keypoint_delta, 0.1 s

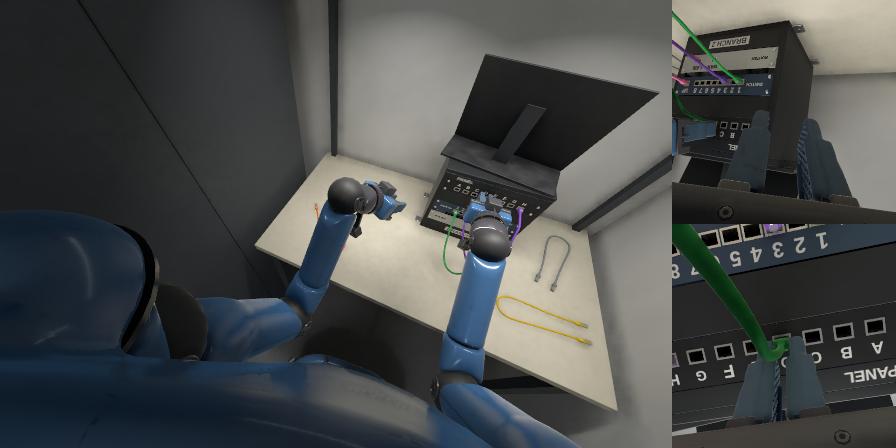R 427 509 458, 42 28 86, -90 0 43, 11. L 164 490 427, 65 61 46, -58 0 82, 26. Base. Camera 742, 0 81 59, 100 0 0

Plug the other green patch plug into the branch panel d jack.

R498518496499462510508463506 L500500500 B500500500
